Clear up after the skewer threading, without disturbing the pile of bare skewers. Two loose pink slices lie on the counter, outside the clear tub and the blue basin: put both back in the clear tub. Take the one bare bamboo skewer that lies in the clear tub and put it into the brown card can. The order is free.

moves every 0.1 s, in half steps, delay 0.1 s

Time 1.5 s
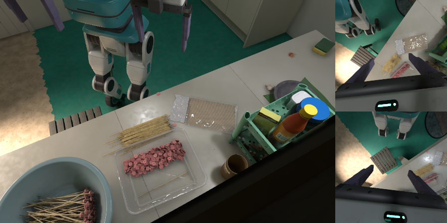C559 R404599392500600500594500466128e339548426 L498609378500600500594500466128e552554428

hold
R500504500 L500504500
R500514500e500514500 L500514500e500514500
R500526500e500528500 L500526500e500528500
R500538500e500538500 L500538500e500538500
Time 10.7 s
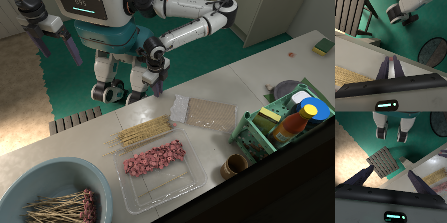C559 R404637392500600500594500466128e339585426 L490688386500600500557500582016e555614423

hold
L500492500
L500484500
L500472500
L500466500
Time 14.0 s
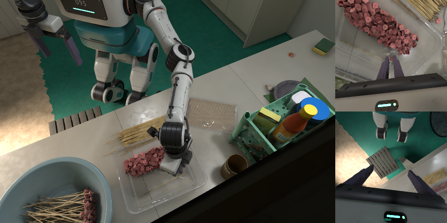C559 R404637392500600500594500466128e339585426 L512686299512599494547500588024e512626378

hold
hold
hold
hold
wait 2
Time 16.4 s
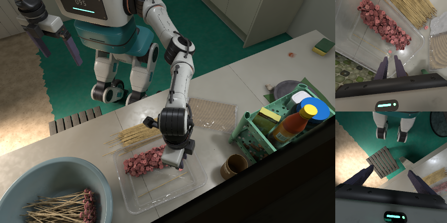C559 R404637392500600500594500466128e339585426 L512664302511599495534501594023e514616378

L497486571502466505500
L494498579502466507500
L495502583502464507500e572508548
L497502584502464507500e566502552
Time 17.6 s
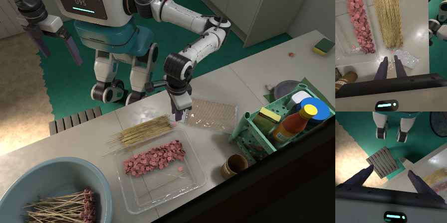C559 R404637392500600500594500466128e339585426 L509670346502600500464501593023e548620407

L499554502501494503500
L500534500499496502500
L500516500
hold
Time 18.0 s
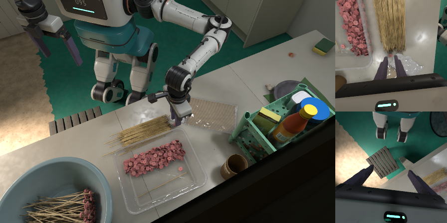C559 R404637392500600500594500466128e339585426 L509682347500600500458500591023e549621410

hold
L500506500
L499512497
L499518497
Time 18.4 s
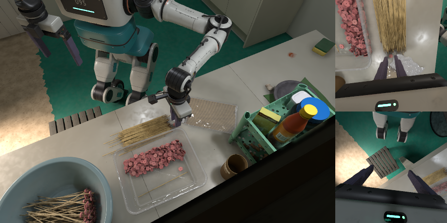C559 R404637392500600500594500466128e339585426 L509684347500600500458500591023e549621410

L498520499
L500516500
L500512500
L500508500
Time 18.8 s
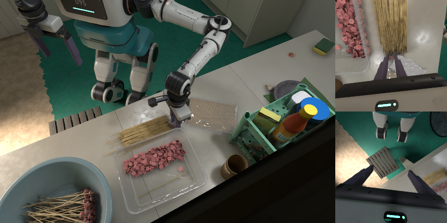C559 R404637392500600500594500466128e339585426 L509687346500600500458500591023e549622410

hold
hold
L500502500500500500489
hold
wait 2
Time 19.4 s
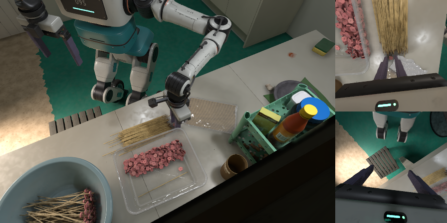C559 R404637392500600500594500466128e339585426 L509688346500600500458500591023e549622410

hold
hold
L504500501
L509500503
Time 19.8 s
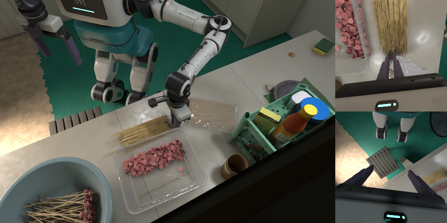C559 R404637392500600500594500466128e339585426 L509688346500600500458500591013e549622410

L512496507
L512490507
L511478504
L508466503
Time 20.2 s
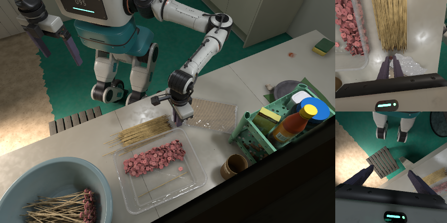C559 R404637392500600500594500466128e339585426 L511686348500600500458500591013e550621412

L504470501
L502486501
hold
hold
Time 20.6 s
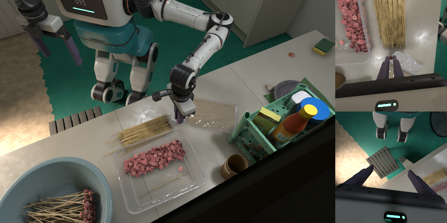C559 R404637392500600500594500466128e339585426 L512682348500600500458500591013e551620412

L500488500499500502500
L499474497499498504500
L497452490498498506500
L492436480497498508500
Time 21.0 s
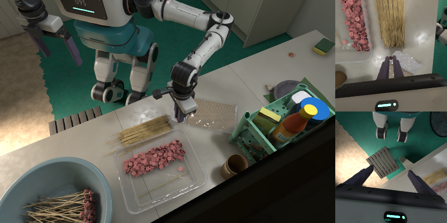C559 R404637392500600500594500466128e339585426 L512677348498600499457500590013e551620413

L485430460494496511500
L478434439493494514500
L470454421493496514500
L465476408494496511500e453502436
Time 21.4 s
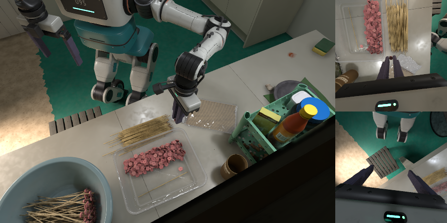C559 R404637392500600500594500466128e339585426 L508663337489599495454500589013e547620407

L465492404494496511500e447498436
L466496402492496510500e440506437
L466504402492496510500e437500440
L464508401492496510500e430494442
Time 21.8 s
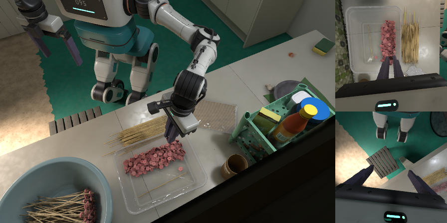C559 R404637392500600500594500466128e339585426 L500661317480598491452498588013e535621392

L465518404490496509500
L467536409490496511500
L476558425490494511500
L484576445490494511500
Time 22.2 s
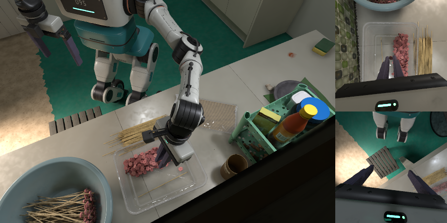C559 R404637392500600500594500466128e339585426 L493666297472595486450498586013e518620380

L493580468490496509500
L497574484491496507500
L500554494
L503532499497498503511
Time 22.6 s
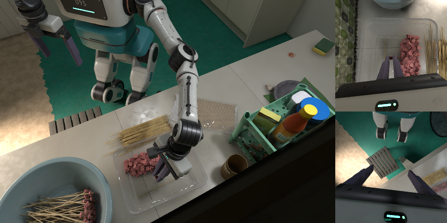C559 R404637392500600500594500466128e339585426 L491682291466592480447499585013e515628379

L500514500
hold
L500502500
hold
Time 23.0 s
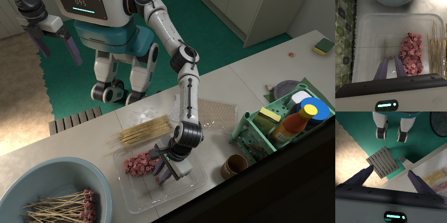C559 R404637392500600500594500466128e339585426 L491685291465591479447500585024e517630380

hold
hold
hold
hold
hold
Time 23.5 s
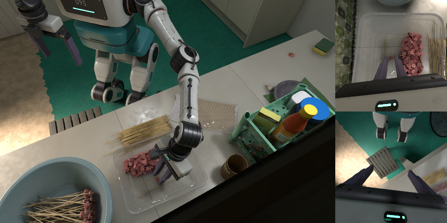C559 R404637392500600500594500466128e339585426 L491685291465591479447500585024e517630380

hold
hold
hold
hold
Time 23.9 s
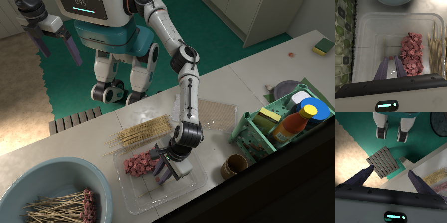C559 R404637392500600500594500466128e339585426 L491685291465591479447500585024e517630380

hold
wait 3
L502490501
L506482500497500503496
L522476498493500508500
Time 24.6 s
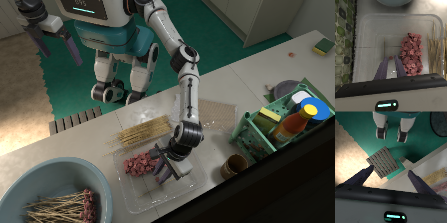C559 R404637392500600500594500466128e339585426 L491684291465591478447500585024e517630380

L540480496491500514500
L551490495489500517500
L553502496489500517500
L537512497493498512500
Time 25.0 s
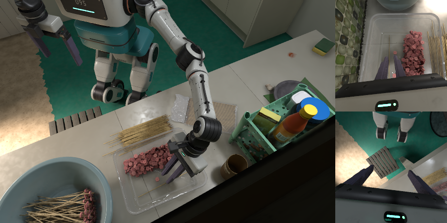C559 R404637392500600500594500466128e339585426 L500681290456585472447500585020e522630383

L518514498495498507500
L504510500
hold
L500500500
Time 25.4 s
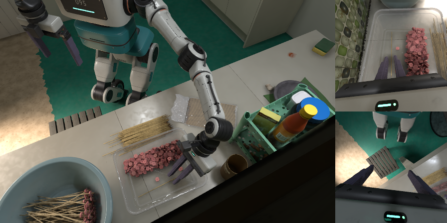C559 R404637392500600500594500466128e339585426 L504683290452582469446500584020e524632385

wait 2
L501504498
L501508496500502500500
L501510496
L501510498
L500510500
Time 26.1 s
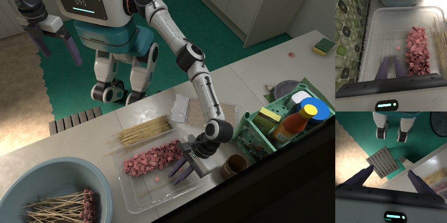C559 R404637392500600500594500466128e339585426 L504684290452582470447500585020e522631384

L500510500
L500510500
L500512500
L500502500
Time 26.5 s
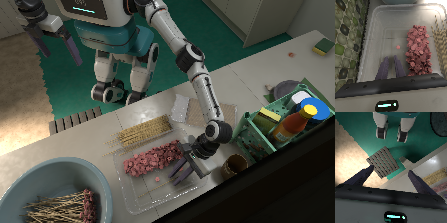C559 R404637392500600500594500466128e339585426 L504686290452582469447500585020e522632384

hold
hold
hold
hold
hold
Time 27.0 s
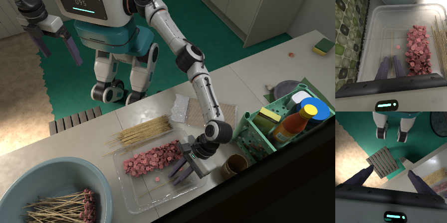C559 R404637392500600500594500466128e339585426 L504686290452582470447500585020e522632384

L500502500500500500480
hold
hold
hold
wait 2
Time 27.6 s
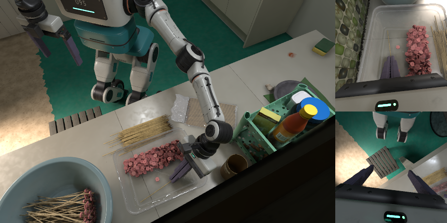C559 R404637392500600500594500466128e339585426 L504686290451582470447500585001e522632384

L501502498
L501496498
L501488498
L498474499
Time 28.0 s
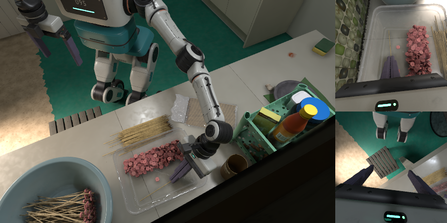C559 R404637392500600500594500466128e339585426 L504685289452582470447500585001e522632384

L500464500
L500472500
hold
hold
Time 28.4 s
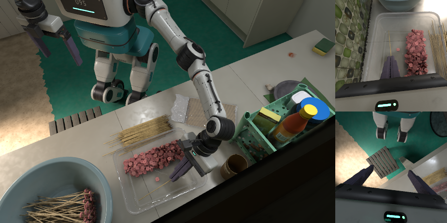C559 R404637392500600500594500466128e339585426 L504679289452582469447500585001e523630384

hold
hold
hold
hold
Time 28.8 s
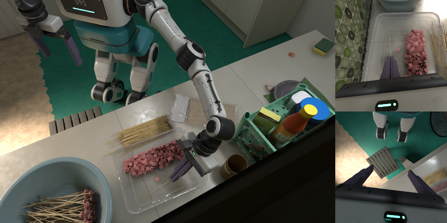C559 R404637392500600500594500466128e339585426 L504679289452582469447500585001e523630384

hold
hold
L499488502
L499472502501502498500
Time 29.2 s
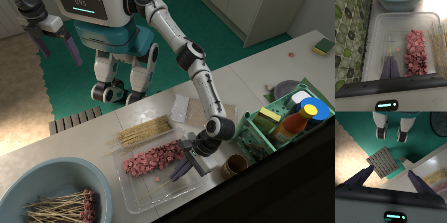C559 R404637392500600500594500466128e339585426 L504679289452582470447500585001e522630384

L500448506504504495500
L501430513505506493500
L509424527507510486500
L519428541512516479500
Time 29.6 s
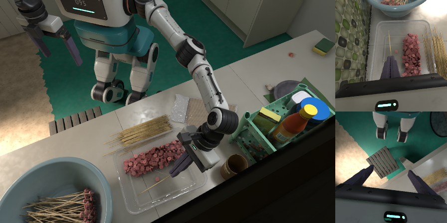C559 R404637392500600500594500466128e339585426 L504667292454585473450500587001e522624383

L523436549513518475500
L528444553514520473500
L531452550512520473500
L530454545512520473500
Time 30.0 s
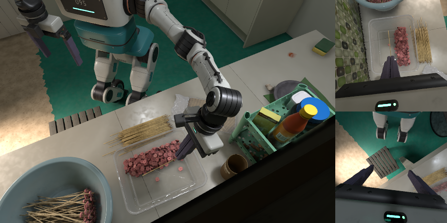C559 R404637392500600500594500466128e339585426 L510653302469594487462500593001e520615381

L534456542511520470500
L534458536509520469500
L536462528508522471500
L539464523508522471500e487460501
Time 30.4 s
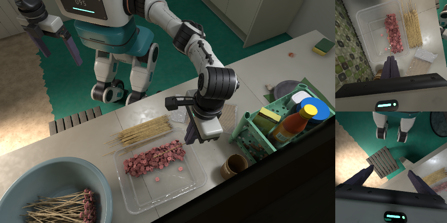C559 R404637392500600500594500466128e339585426 L519643311491600498479501598001e518606381

L539464516507520469500e491458507
L543466511505518470500e493464506
L544468503503520469500
L546468498503520469500
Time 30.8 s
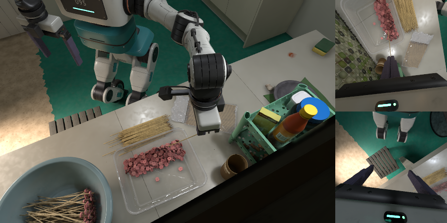C559 R404637392500600500594500466128e339585426 L527636314512599501492500600001e517599382

L546470491500520470500
L548472486498520470500
L552474481498520470500
L550474474498520470500
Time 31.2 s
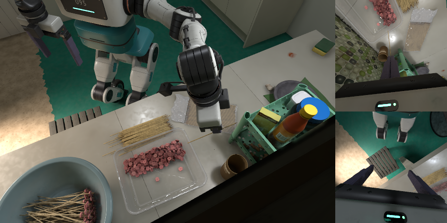C559 R404637392500600500594500466128e339585426 L539629311537593497510500600001e515596382

L553476466497520469500
L552478462494520470500
L554480458492520469500
L553482454491518471500
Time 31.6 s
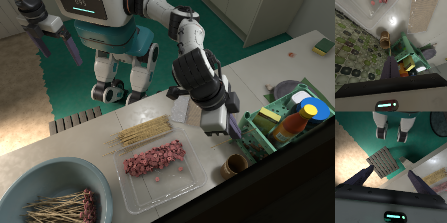C559 R404637392500600500594500466128e339585426 L549624304553584488523500597001e514596382

L546486457492516476500
L536490466494514481500
L522500480496508488500
L510508491498504495500
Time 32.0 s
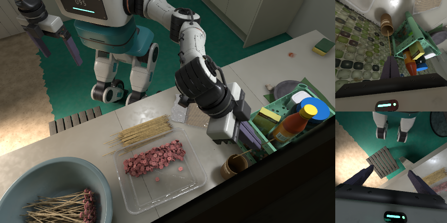C559 R404637392500600500594500466128e339585426 L558622296564573478533499594001e515597382

L504508495497502497500
hold
L500500500500500500500
hold
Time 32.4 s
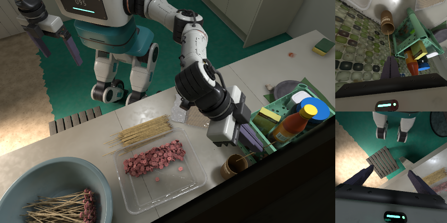C559 R404637392500600500594500466128e339585426 L559623295565572476534500594001e517599382

hold
L500508500
L500516500
L502524501e512502507
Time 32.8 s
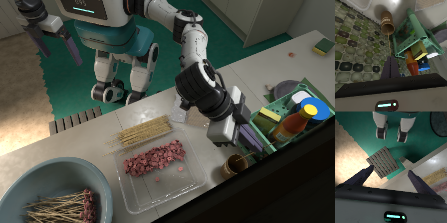C559 R404637392500600500594500466128e339585426 L558624295565572476535500594001e518600382

L502528501e513506505
L500528500
L498530499
L500530500
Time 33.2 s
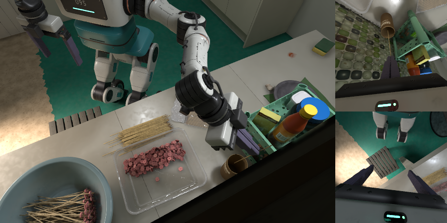C559 R404637392500600500594500466128e339585426 L559630295566572476534500594001e520601383

L500530500
L500530500
L500530500
L500530500
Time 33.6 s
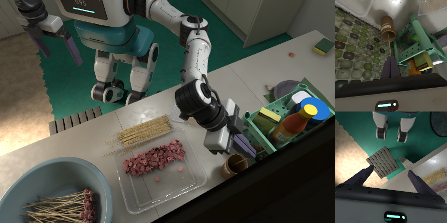C559 R404637392500600500594500466128e339585426 L559637295565572476534500594001e523605384

L500530500
L500530500
L500530500
L500530500
